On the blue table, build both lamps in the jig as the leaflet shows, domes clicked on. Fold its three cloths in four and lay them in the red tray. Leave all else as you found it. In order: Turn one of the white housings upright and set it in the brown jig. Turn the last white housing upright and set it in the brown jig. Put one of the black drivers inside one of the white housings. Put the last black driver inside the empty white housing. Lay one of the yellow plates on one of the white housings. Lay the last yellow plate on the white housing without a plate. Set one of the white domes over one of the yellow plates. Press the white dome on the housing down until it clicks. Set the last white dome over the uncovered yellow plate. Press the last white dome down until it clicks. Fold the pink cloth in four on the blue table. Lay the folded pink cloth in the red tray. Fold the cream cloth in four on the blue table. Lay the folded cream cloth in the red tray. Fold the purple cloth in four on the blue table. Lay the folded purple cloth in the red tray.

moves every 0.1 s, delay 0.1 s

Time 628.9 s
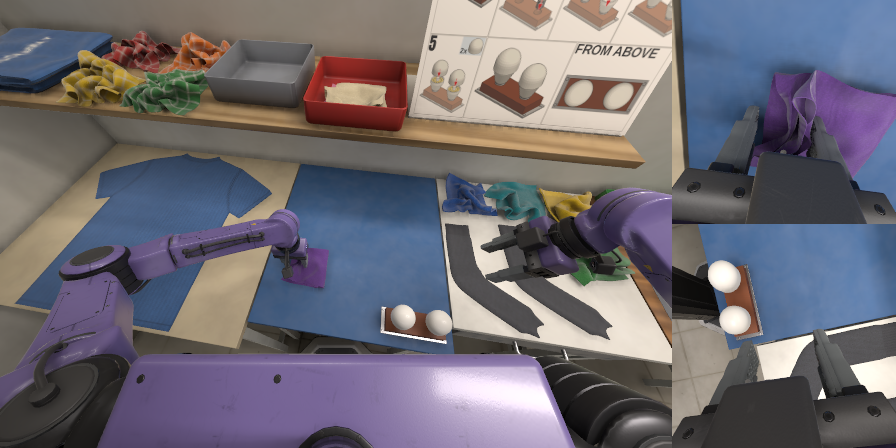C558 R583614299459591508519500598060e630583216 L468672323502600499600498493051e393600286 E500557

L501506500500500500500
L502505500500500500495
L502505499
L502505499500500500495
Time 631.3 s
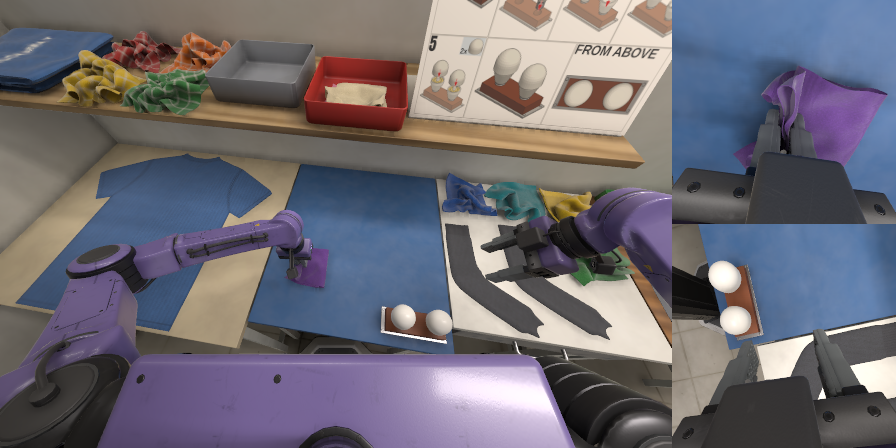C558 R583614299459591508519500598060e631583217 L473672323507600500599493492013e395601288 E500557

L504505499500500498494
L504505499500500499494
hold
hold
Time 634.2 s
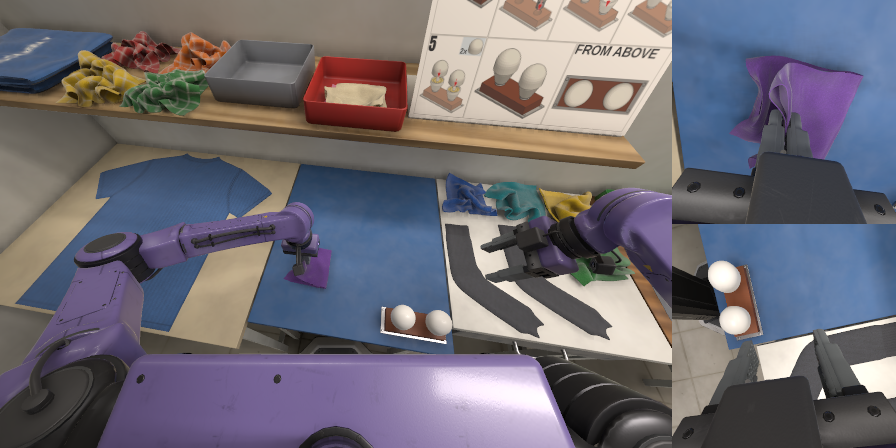C558 R583614298459591508519500598060e630583216 L476664322501600500599499489007e398598292 E500557

L500515501500498499500
L500511501500499500510
L499507500500500500507
L497504500500500500507
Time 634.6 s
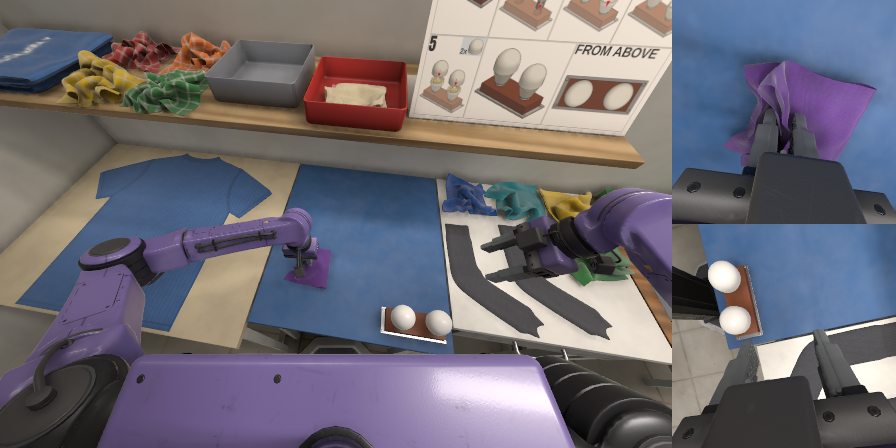C558 R583614298459591508519500598060e630583216 L476670322502600499600498493017e398600291 E500557

L494501500e496503495
L492500501500500500514
L491499501
L490499501500500500514
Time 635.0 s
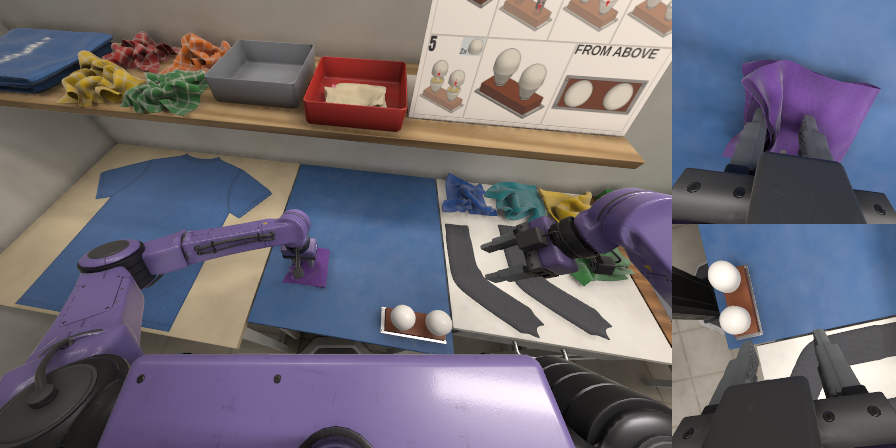C558 R583614299459591508519500598060e630583216 L474671322502600499600498493036e397601290 E500557

L491498500
L492496500
L495493500
L496492501
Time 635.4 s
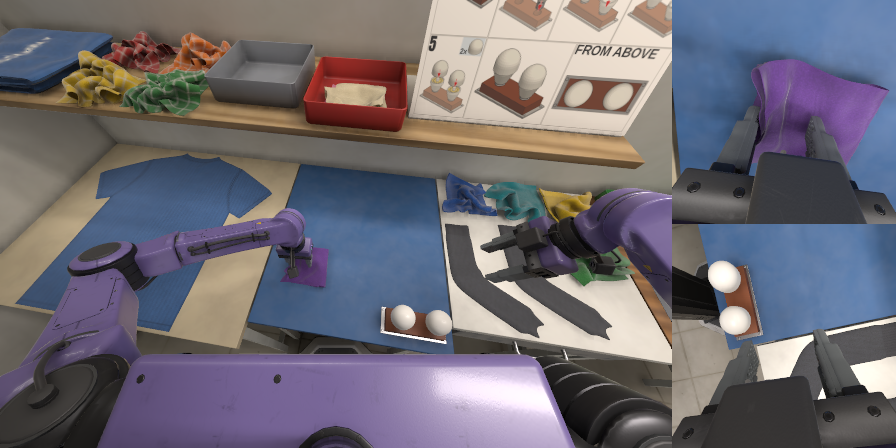C558 R583614299459591508519500598060e630583216 L471670322502600499600498493050e395599288 E500557

L499494501
L500497500500500500503
hold
hold
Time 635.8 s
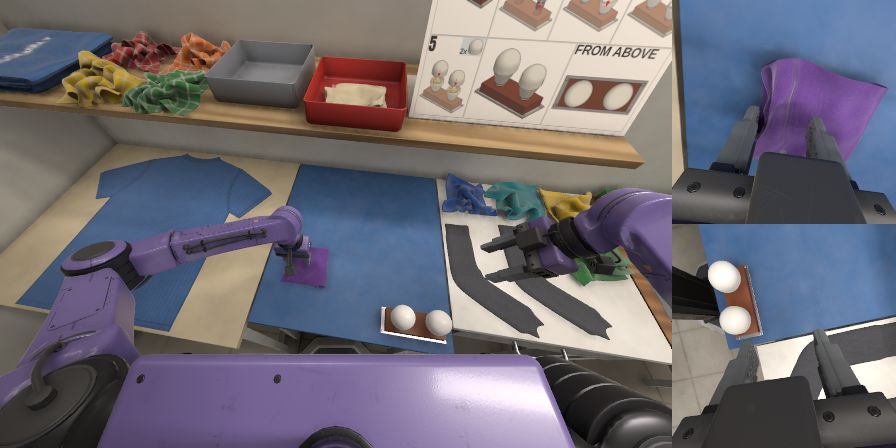C558 R583614299459591508519500598060e630583216 L470668322502600499600498493053e394598288 E500557

hold
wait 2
L499494500
L499489500500500500491
L499487500
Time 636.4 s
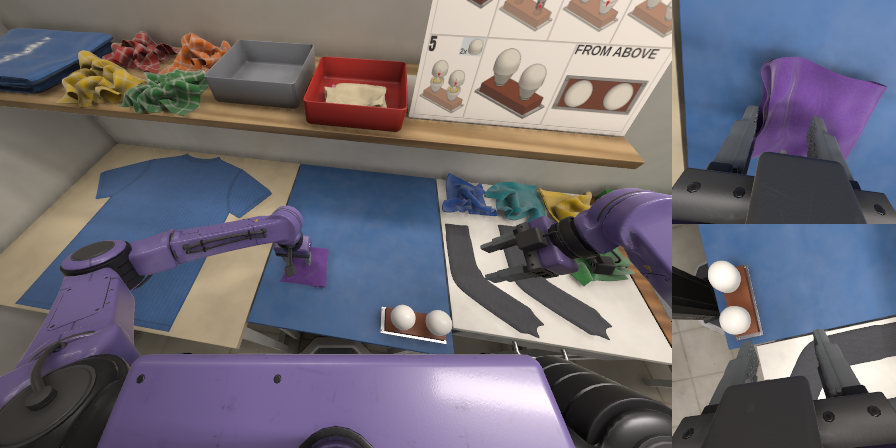C558 R583614298459591508519500598060e630583216 L470667322502600499600498493052e394598288 E500557

L499492500500500501494
L501498500500500502500
L502503500e504505501
L502508499
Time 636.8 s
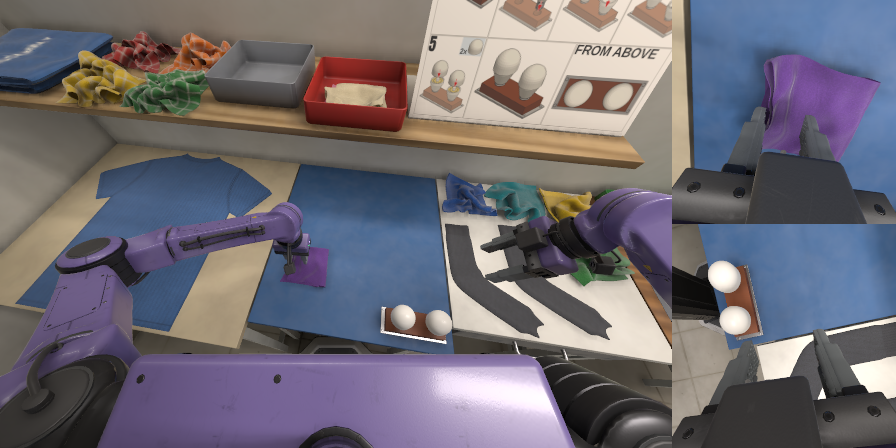C558 R583614299459591508519500598060e630583216 L470665322501600500600499493038e394596289 E500557

L501511499
L500513500
L500514500
L500513500
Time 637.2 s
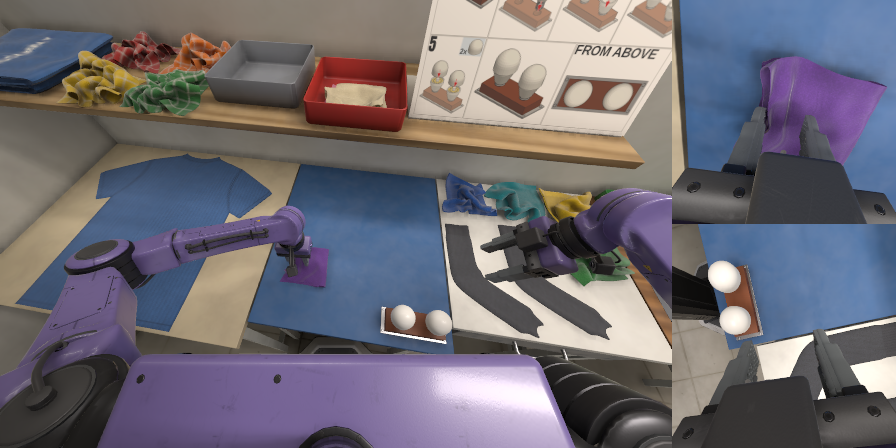C558 R583614299459591508519500598060e630583216 L471669322500600499600500493038e395599289 E500557

L500511500
L500508500
L500508499
L500507500
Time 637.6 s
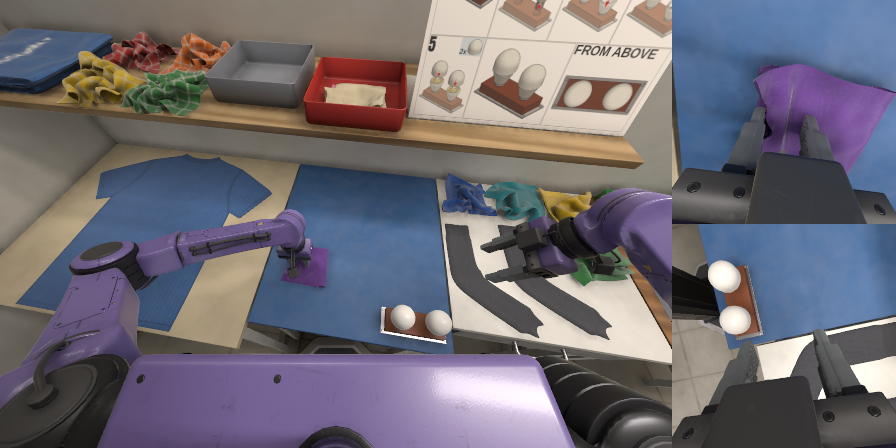C558 R583614299459591508519500598060e630583216 L471672322500600500600500493038e396600289 E500557

L500506499500500500494
L502506499
L503506499500500499496
L504506499
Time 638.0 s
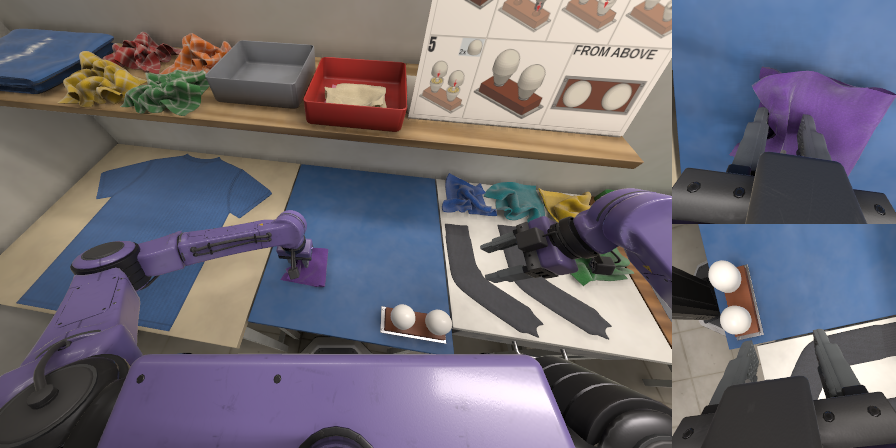C558 R583614299459591508519500598060e630583217 L471672323500600501600500493030e396600289 E500557

L504506499499500499495
L505506499
L505506499499500499495
L505506499
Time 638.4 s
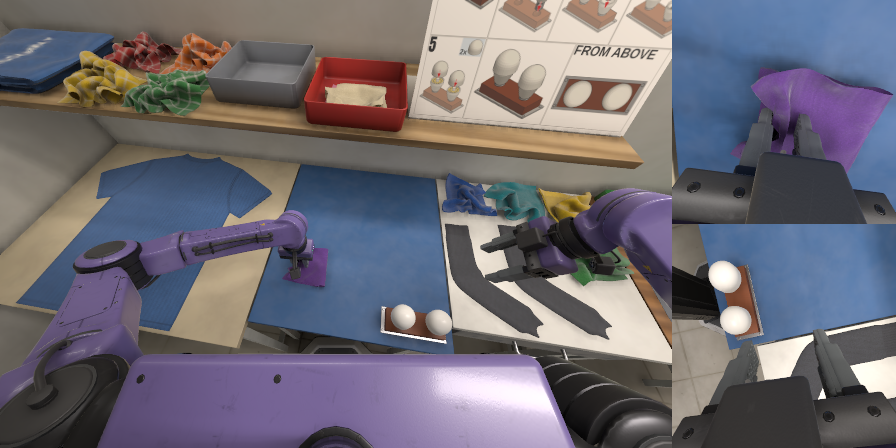C558 R583614299459591508519500598060e631583217 L472672323500600500600500493021e397600290 E500557

L504506499499500499497
L504506499
Le502506498
hold
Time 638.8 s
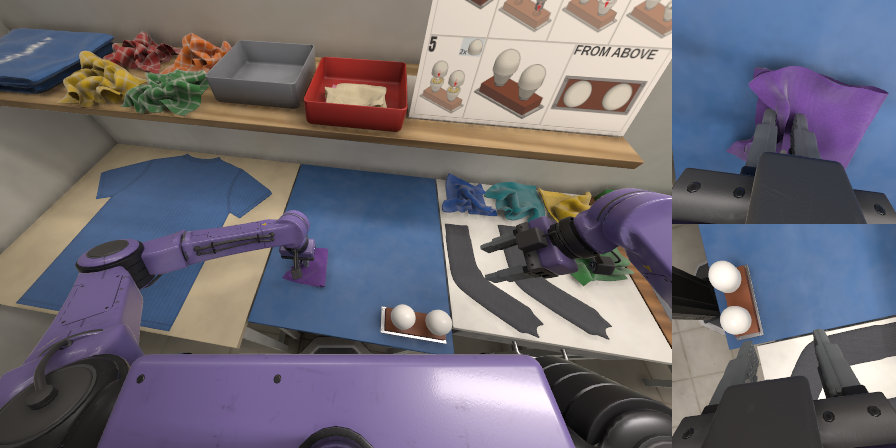C558 R583614299459591508519500598060e631583217 L473672323500600500600500493018e398600290 E500557

hold
hold
L503506499499500499496
L505506499499500499491
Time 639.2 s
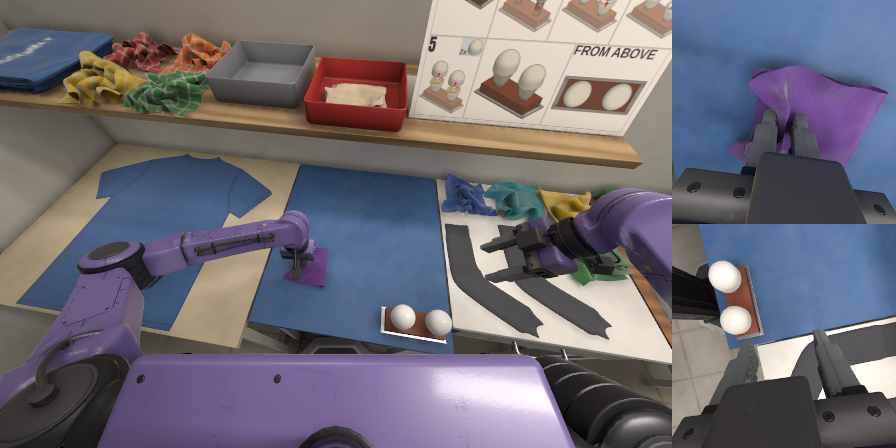C558 R583614299459591508519500598060e631583217 L473672323500600500600500493018e398601290 E500557

L505506499500500499496
L503505499500500499495
L503505499500500499495
L504505499499500499495
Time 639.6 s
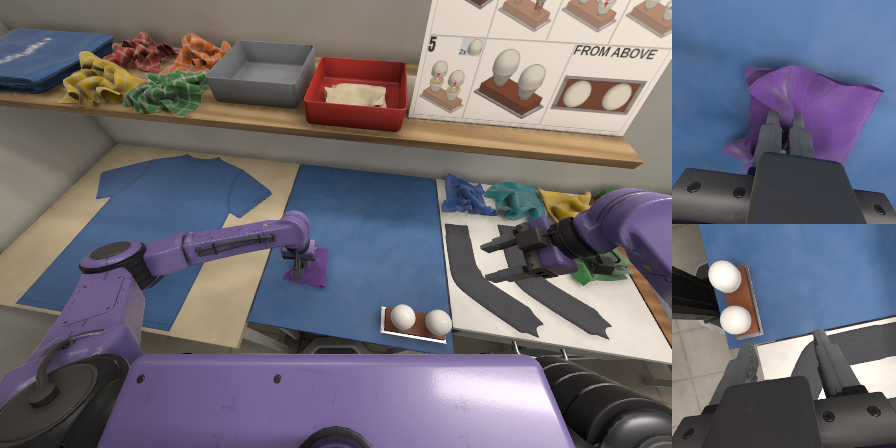C558 R583614299459591508519500598060e631583217 L474672322501600501600499493003e398601290 E500557

hold
L503505499
hold
hold
hold
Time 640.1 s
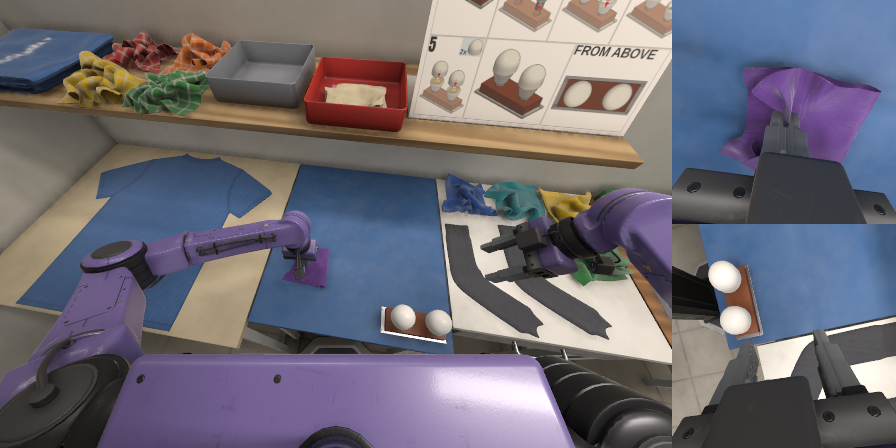C558 R583614299459591508519500598060e631583217 L475672322502600500600498493003e398601290 E500557

L500502499
L499500499499500501511
L497498500
L496496500500500501510
L493496501
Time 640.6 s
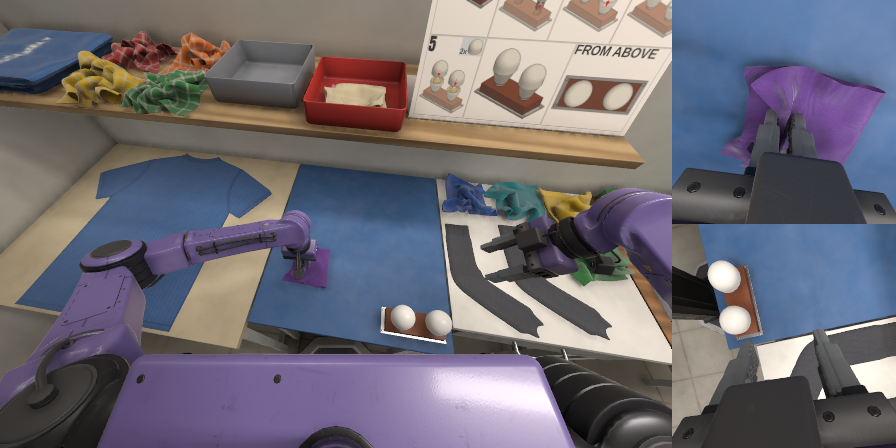C558 R583614298459591508519500598060e630583216 L474672322500600500600499493024e398601290 E500557

L492496500500500500512
L490496501
L491495501500500500507
L493492501e493498495
